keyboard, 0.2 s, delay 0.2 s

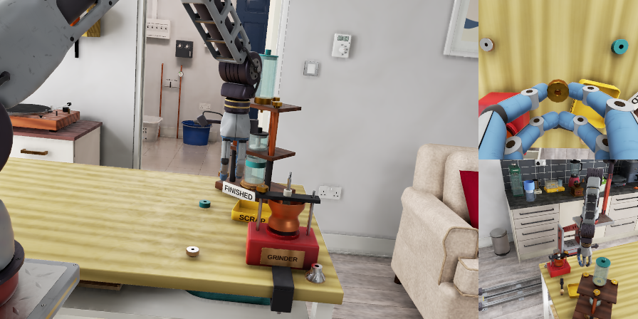R 10 308 999, 1 100 0, -3 0 100, 19, tips 19 -17 147, 18 17 147, -18 6 143, -18 -6 143. Base. Camera 454, 3 26 96, 100 -10 0

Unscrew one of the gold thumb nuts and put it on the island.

> a20 f25 w14 x15
